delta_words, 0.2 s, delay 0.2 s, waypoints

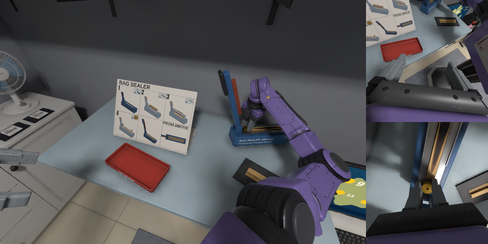R 314 512 564, 0 100 0, 47 0 -88, 24. L -315 285 165, 69 62 37, 50 -3 -87, 94. Base. Camera 1452, 0 65 76, 100 0 0

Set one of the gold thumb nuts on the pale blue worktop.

R left 2 away 2 ccw 24 close 8 L right 0 B500500500
